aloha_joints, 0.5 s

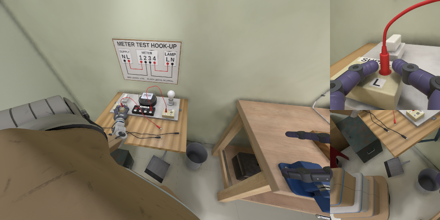R joints 120 47 -103 113 -38 36 -171, 356 -91 399, -6 73 -68, 98 -7 -16, 126, tips 0 -74 146, 0 74 147. L joints -7 19 16 56 37 15 128, 312 715 60, 59 80 -3, 80 -59 0, 16, tips 0 17 146, 0 -16 146. Torso joints 596. Base. Camera 76 55 647, 52 47 -71, 67 -75 0
[-0.126, 0.332, 0.275, 0.979, 0.654, 0.262, 2.235, 0.13, 0.000, 0.017, 0.146, 0.000, -0.016, 0.146, 2.086, 0.813, -1.805, 1.972, -0.668, 0.635, -2.990, 1.00, 0.000, -0.074, 0.146, 0.000, 0.074, 0.147, 0.596, 0.000, 0.000, 0.000]

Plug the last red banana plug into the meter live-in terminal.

[-0.202, 0.298, 0.265, 1.103, 0.685, 0.225, 2.212, 0.15, 0.000, 0.018, 0.145, 0.000, -0.018, 0.147, 2.086, 0.812, -1.805, 1.970, -0.668, 0.635, -2.991, 1.00, 0.000, -0.074, 0.146, 0.000, 0.074, 0.147, 0.596, 0.000, 0.000, 0.000]
